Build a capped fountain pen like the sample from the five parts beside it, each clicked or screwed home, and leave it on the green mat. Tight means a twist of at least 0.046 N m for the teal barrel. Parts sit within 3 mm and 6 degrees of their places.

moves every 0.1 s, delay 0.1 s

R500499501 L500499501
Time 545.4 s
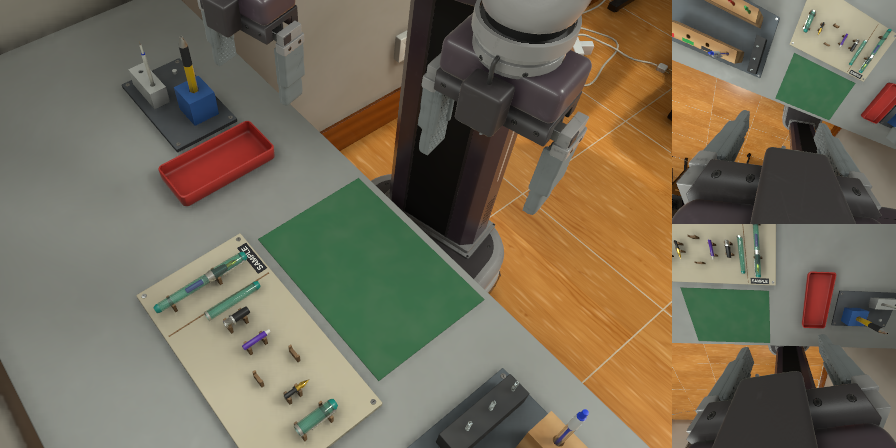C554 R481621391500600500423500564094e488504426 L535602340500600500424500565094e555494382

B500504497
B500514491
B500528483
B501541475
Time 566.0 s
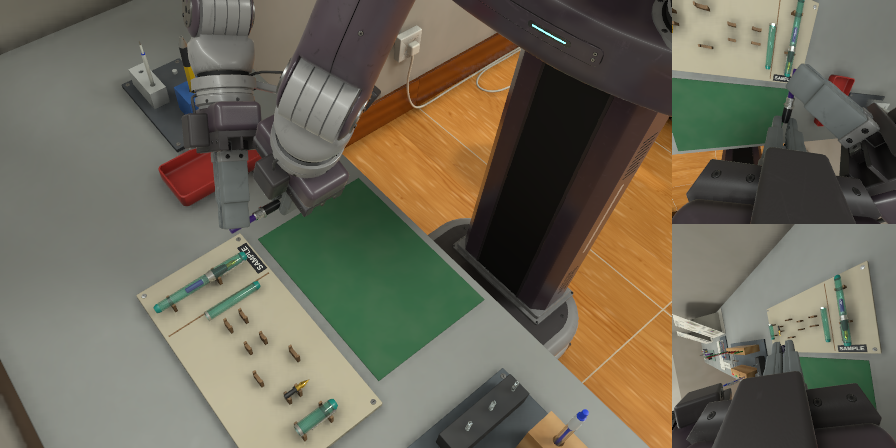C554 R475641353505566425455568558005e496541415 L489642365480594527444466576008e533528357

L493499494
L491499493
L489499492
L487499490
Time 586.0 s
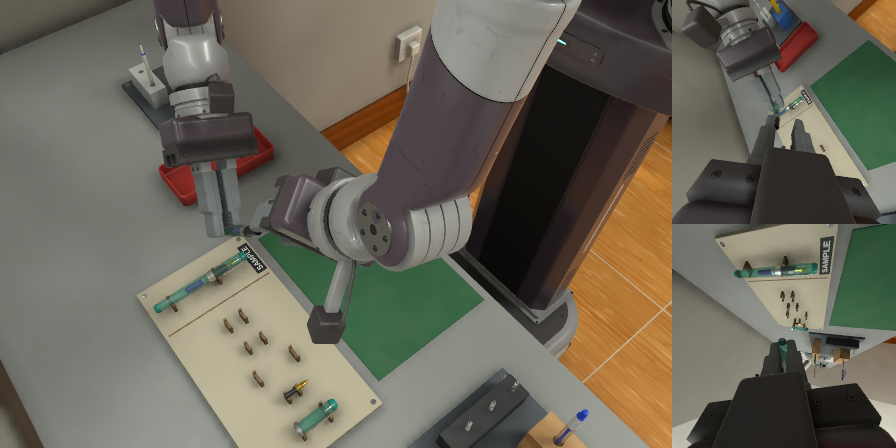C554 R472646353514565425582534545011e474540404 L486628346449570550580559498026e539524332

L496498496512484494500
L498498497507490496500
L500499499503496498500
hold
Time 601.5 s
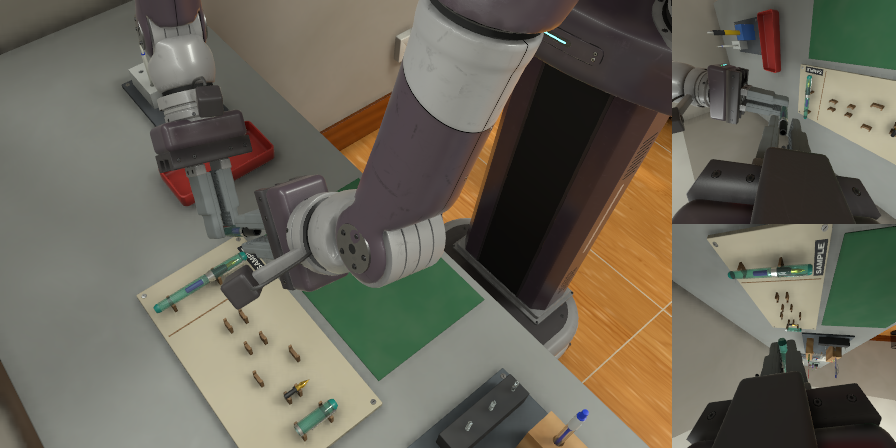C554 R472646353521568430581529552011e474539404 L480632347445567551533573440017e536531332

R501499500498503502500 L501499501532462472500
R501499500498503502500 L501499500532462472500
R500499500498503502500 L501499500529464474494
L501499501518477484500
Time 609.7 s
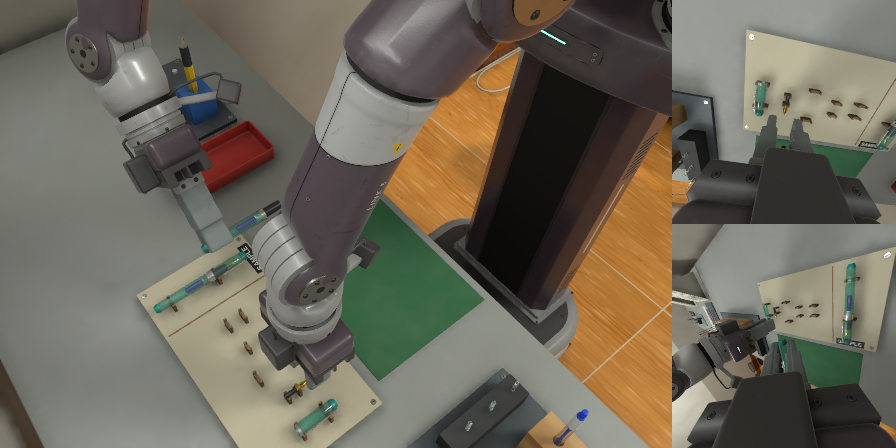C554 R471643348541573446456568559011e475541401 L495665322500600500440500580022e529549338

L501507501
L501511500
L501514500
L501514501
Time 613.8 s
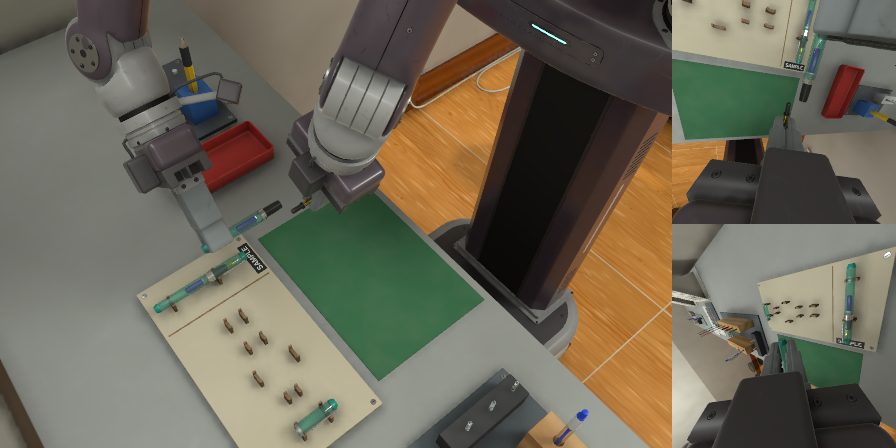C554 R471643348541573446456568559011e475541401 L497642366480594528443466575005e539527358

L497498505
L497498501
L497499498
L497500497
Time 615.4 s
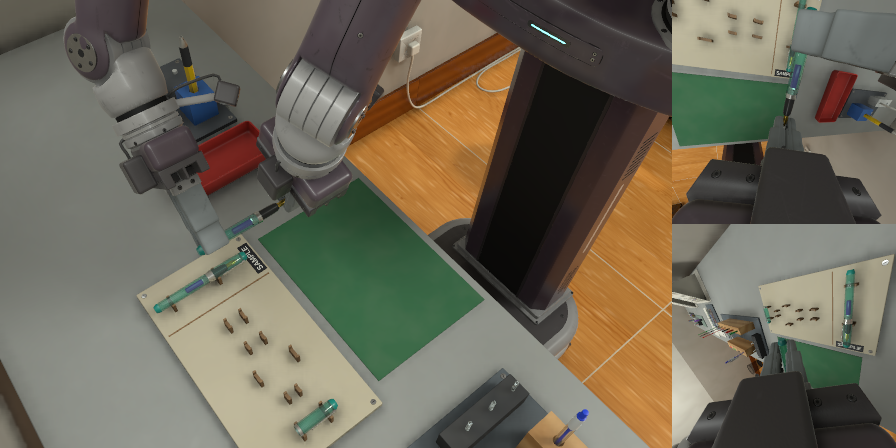C554 R470643347539573445455568558011e475541401 L490642365482594530444466575005e535529356

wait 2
R506500504 L499498500
L502498502
L505498503
L506498504
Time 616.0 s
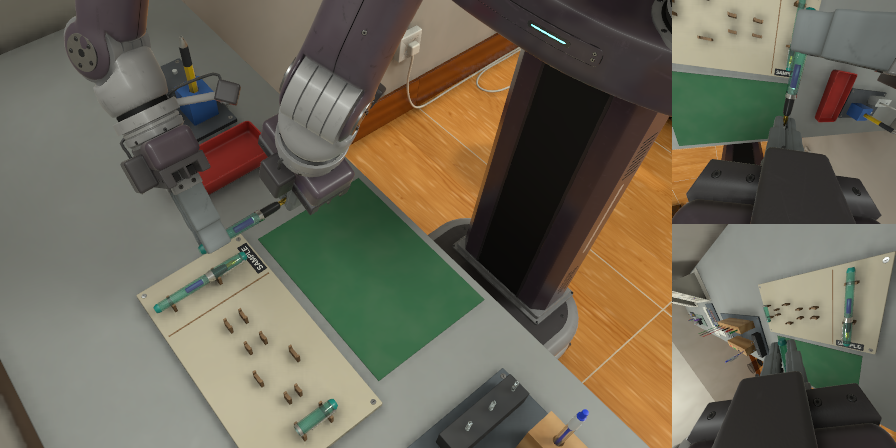C554 R471642347540573445456568558011e475541401 L491642366482594529444466575005e536528357

hold
hold
hold
L502499501500500500517
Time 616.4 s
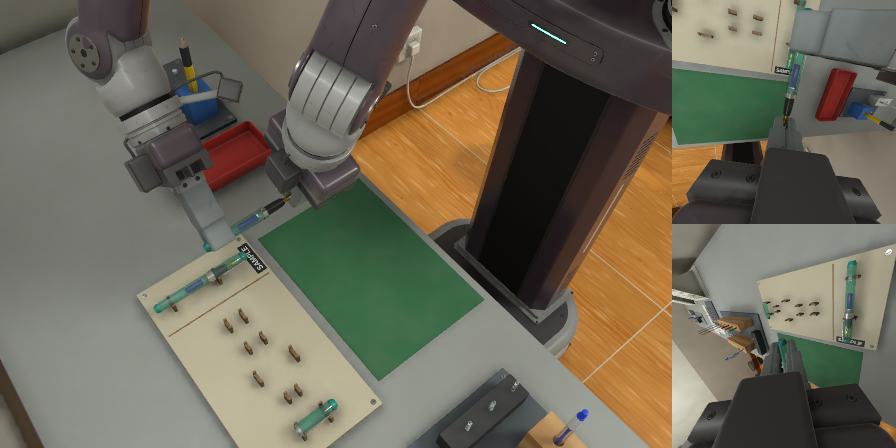C554 R472643348542573446456568559011e475541401 L492641367481594528444466575005e537528358

hold
hold
hold
L502498500
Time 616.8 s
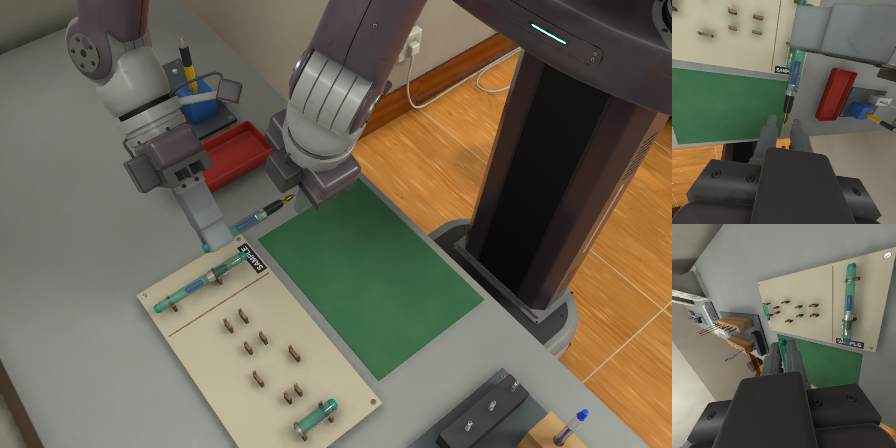C554 R471643348541573446456568558011e475541401 L492641367481594528444466575022e537527358

L504495500
L507491498
R501499500 L510489494499500499500
L514491485498500498508
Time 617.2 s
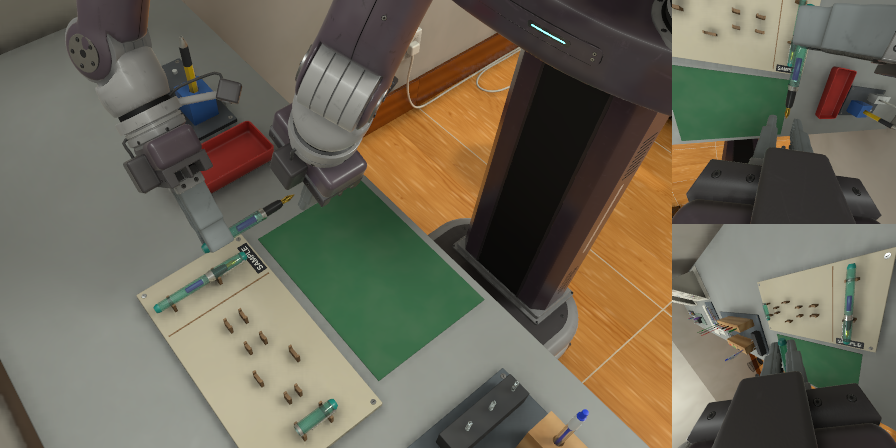C554 R471643348541573446456568558011e475541401 L494639366481594528443466575022e538526358

L519497473496500497500
L517506463495501496500
L510515456494500496500
L504523453493500495500
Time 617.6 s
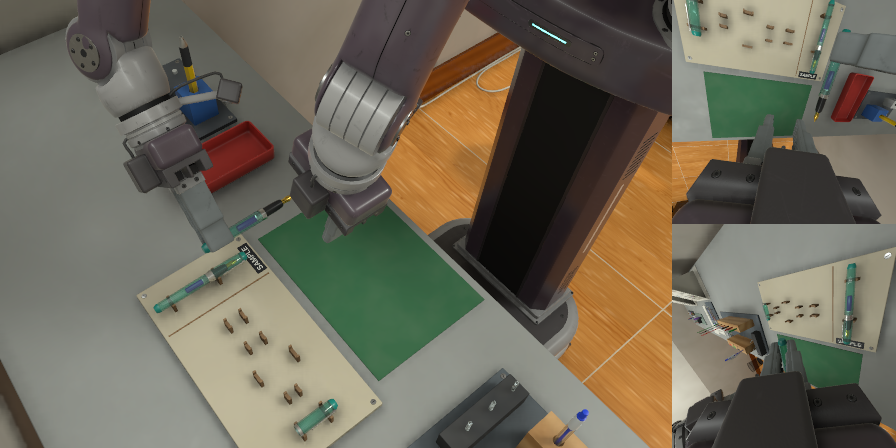C554 R471643348541573445456568558011e475541401 L500639352485596523442473577030e540523352

L499528452492500495500
L497530452492500495500
L496530452492500495500
L495530453492500496500
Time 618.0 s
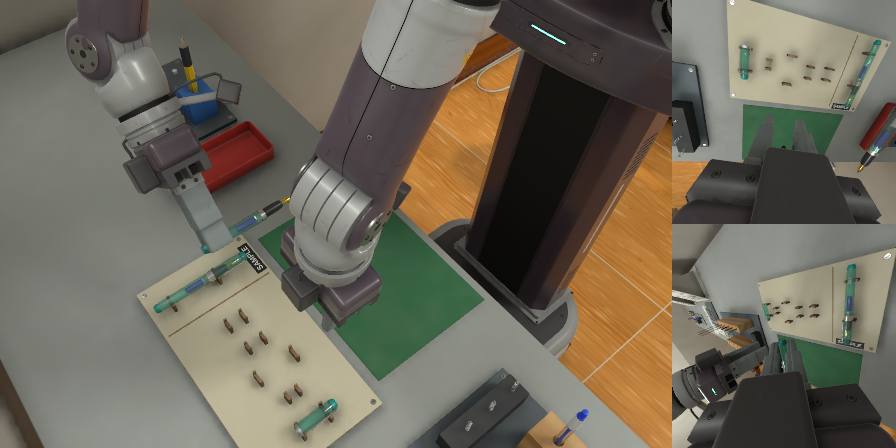C554 R471643348541573446456568558011e475541401 L499652331493599512441486579030e535534341

L495529454492500496500
L497524461493500496500
L498517472494500498500
L499509484496500499500
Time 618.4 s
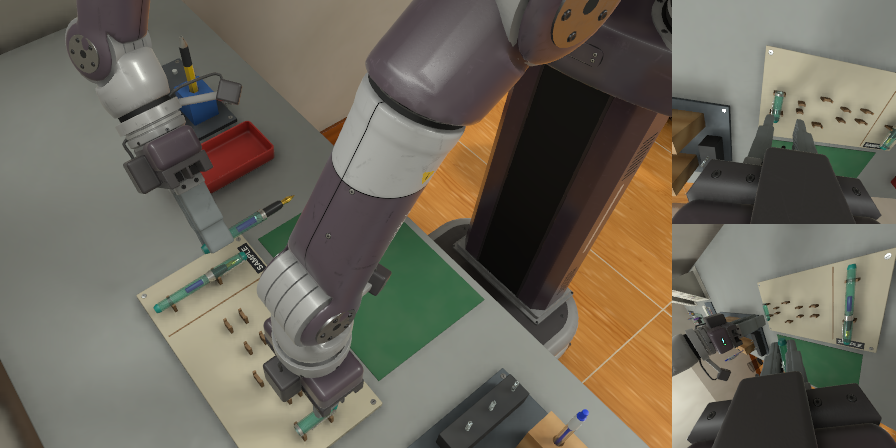C554 R471643348541573446456568558011e475541401 L496663313500600503441497580030e532549333

L500503495
L500500499
hold
hold
hold
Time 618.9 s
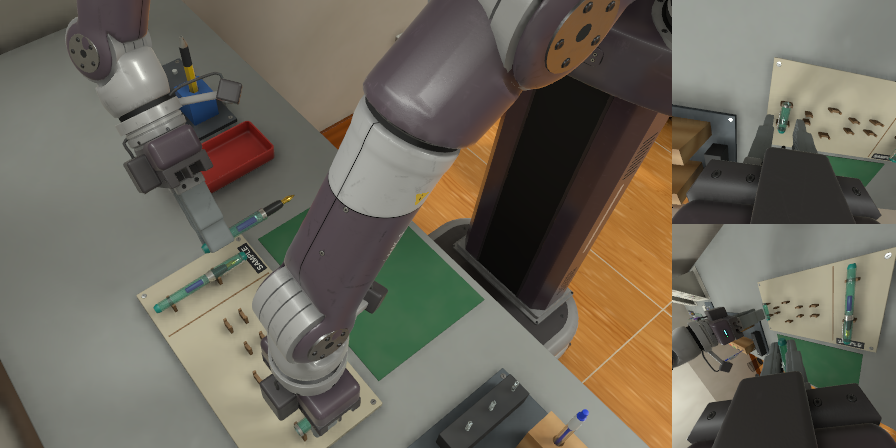C554 R471643348541573446456568558011e475541401 L496665310500600500440500580030e531552331

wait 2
L501502501
L500505501
L500510501
L501514501
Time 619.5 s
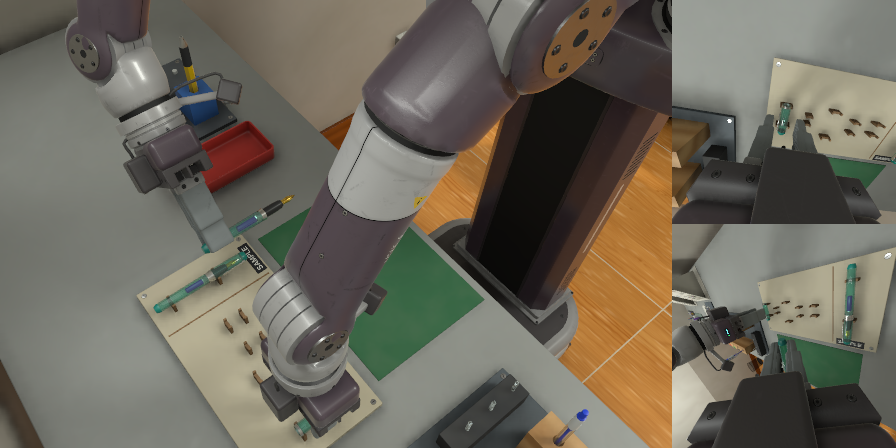C554 R471643348541573446456568558011e475541401 L496667310500600500440500580030e531553331

L501514501
L501511501
L501505500
L501501500
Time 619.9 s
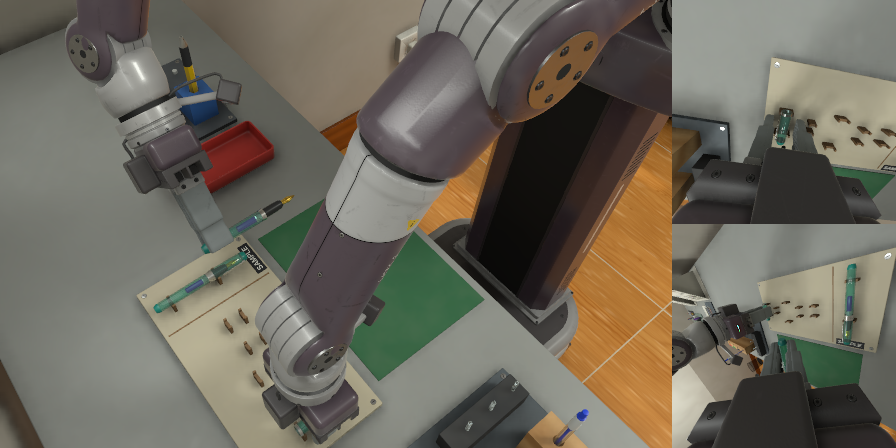C554 R471643348541573446456568558011e475541401 L496673310500600500440500580030e530559331

hold
L501499501499500500470
hold
hold
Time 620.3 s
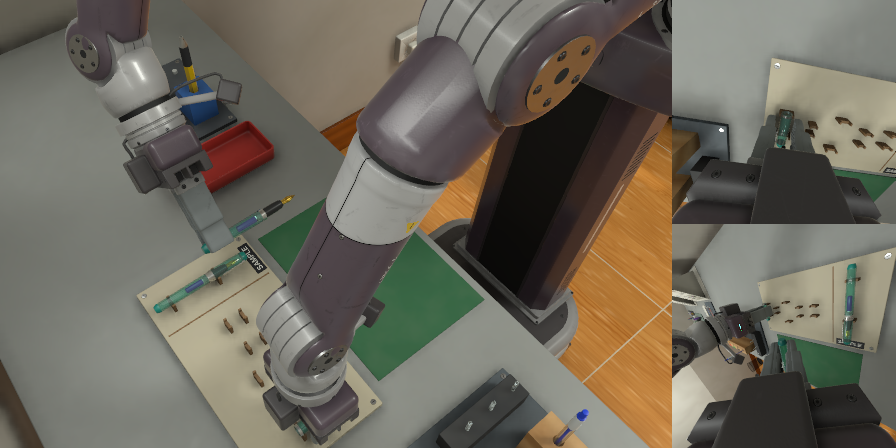C554 R471643348541573446456568558011e475541401 L496673310500600500440500580015e530559331

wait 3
L500496501
L501491502
L501484506501500501500
L501479512502500502500
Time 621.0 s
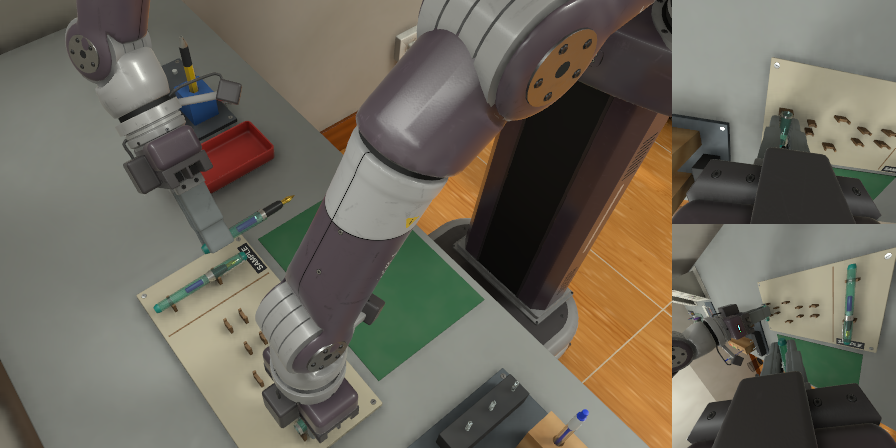C554 R471643348541573446456568558011e475541401 L496672310500600499440501580015e530558331

L504477526504500503500
L505476540506499504500
L506475547508499505500
L507475551509500506500
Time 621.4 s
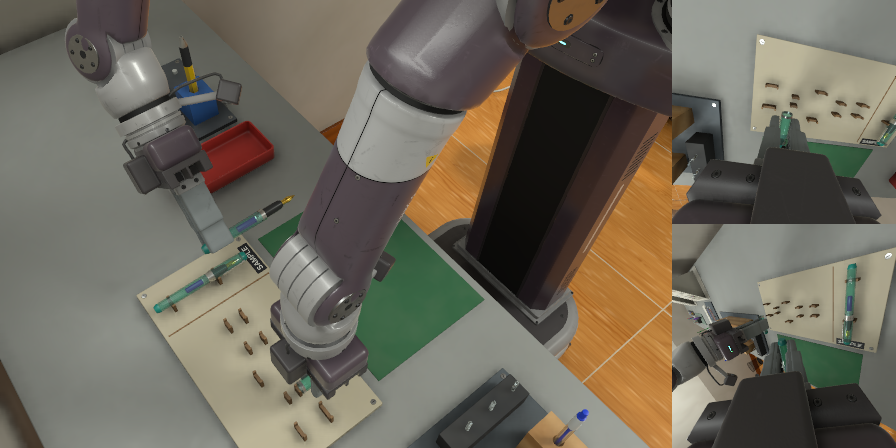C554 R471643348541573446456568558011e475541401 L497662321495600505440493580015e532545336

L507475552509500506500
L507475552508500506500
L506475551508500506500
L506477549509499506500
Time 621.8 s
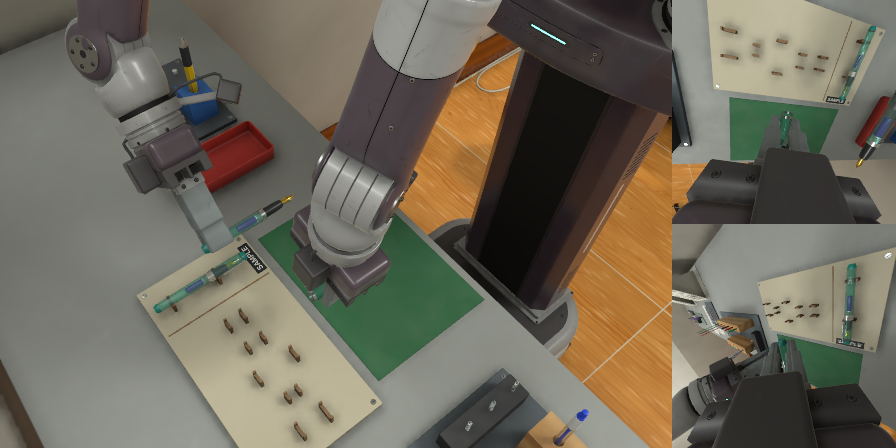C554 R471643348541573446456568558011e475541401 L500651344486598516441478578015e536533346

L505482539507500505500
L503487527505500503500
L502493514
hold
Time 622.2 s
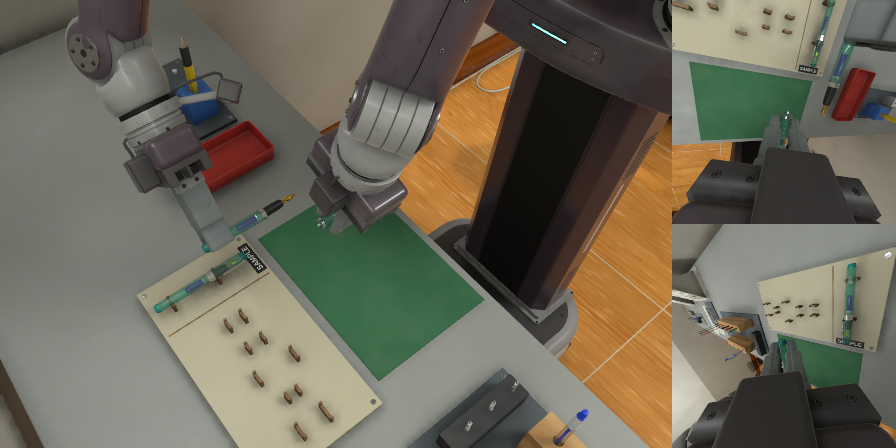C554 R471643348541573446456568558011e475541401 L503643361479594525443467575015e543527355

L501499501
hold
hold
hold
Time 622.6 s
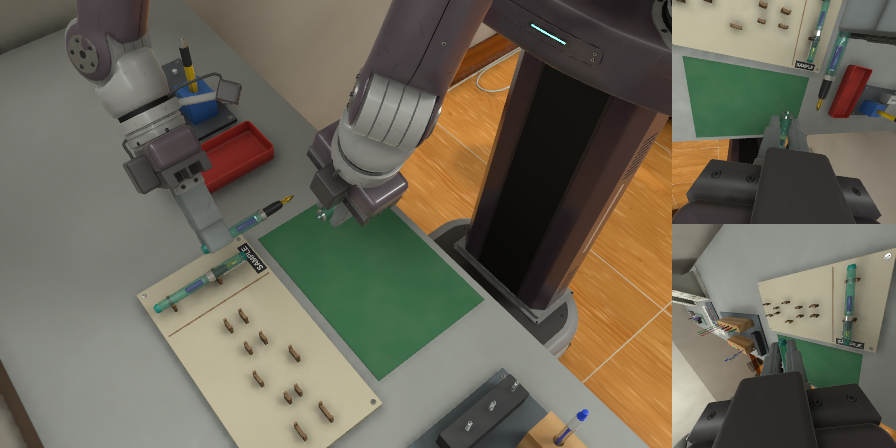C554 R471643348541573446456568558011e475541401 L503643362479594526443466575015e543526355

hold
hold
hold
L495499507
L490498513501501500500
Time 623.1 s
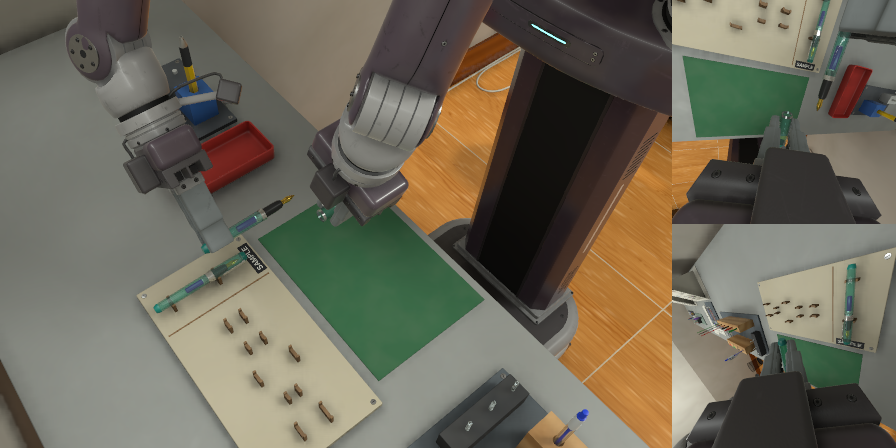C554 R471643348541573446456568558011e475541401 L502643362479594526442466575015e543526355

L488497515
L487497514500501500500
L491498511500501500500
L494498506
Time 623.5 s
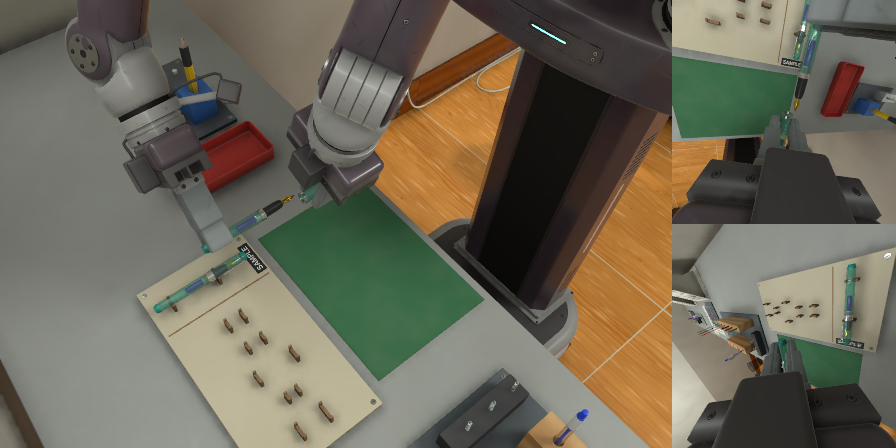C554 R471643348541573446456568558011e475541401 L497642369480594527443467575015e540526359

L495499500
L494499495
L493499494
L494500495
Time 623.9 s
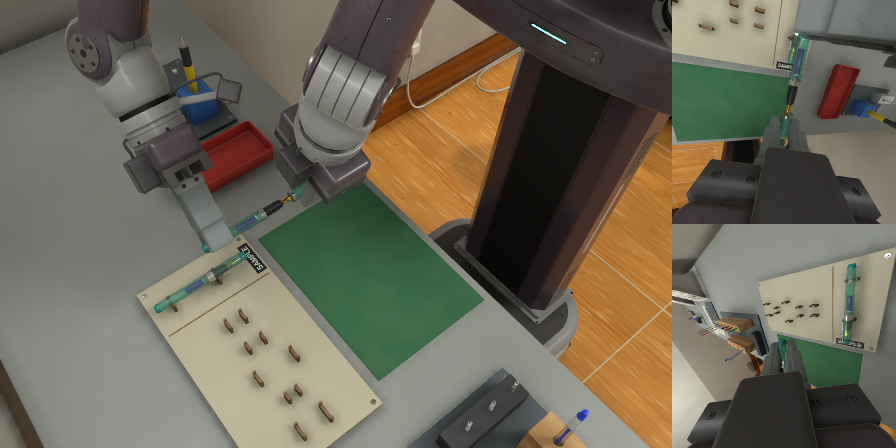C554 R471643348541573446456568558011e475541401 L494642368480594528444466575015e538527359

L494499495
L494499495
L495499496
L497499497
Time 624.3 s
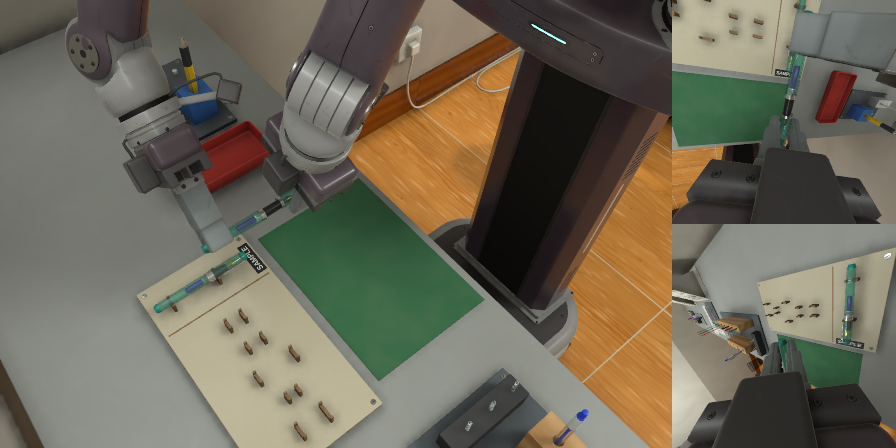C554 R471643348541573446456568558011e475541401 L491642366481594527444466575015e536528358

L498499498
hold
hold
hold
L499499498
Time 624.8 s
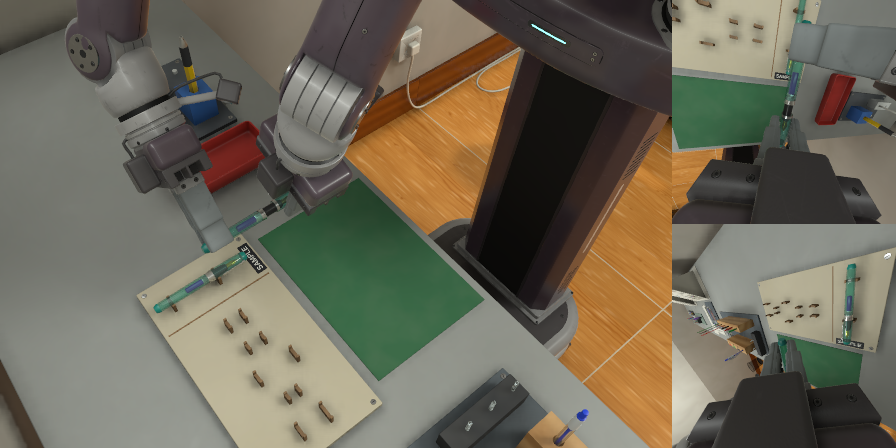C554 R471643348541573446456568558011e475541401 L490642365480594527444466575015e536528357

L495499496
L492499494
L490499492
L490499492
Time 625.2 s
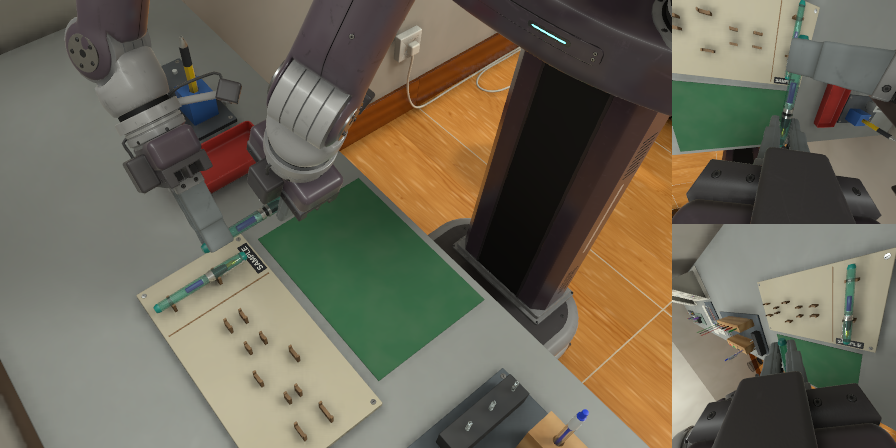C554 R471643348541573446456568558011e475541401 L487642363481594528443467575015e534529356

L490499491
L489499492
L490498493
L491498494
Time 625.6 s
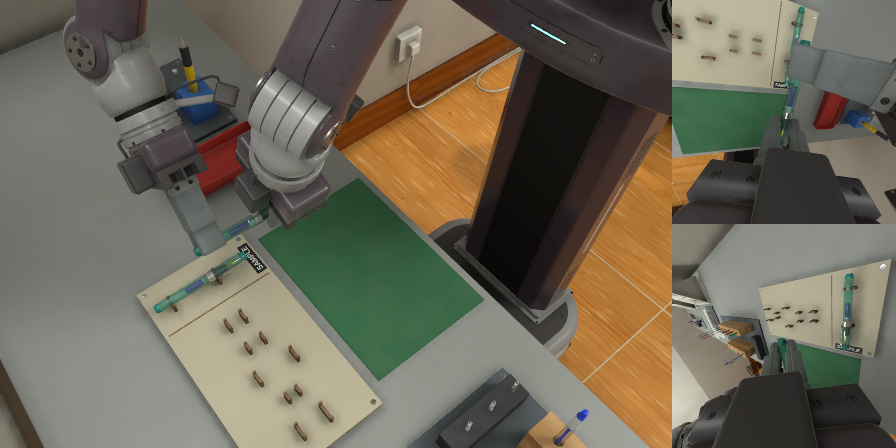C554 R469643346538574444455568558011e475541401 L485642361483594529444467576015e533531354

hold
hold
L496498497
L499498500
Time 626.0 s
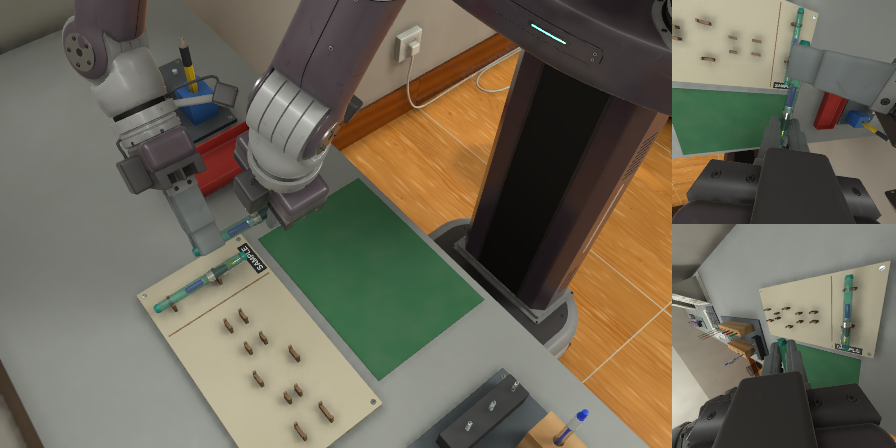C554 R469642346538574444455568558011e475541401 L485642361483594529444467576015e532531354

L503498503499499502500
L506498505
L506498504
L505499503
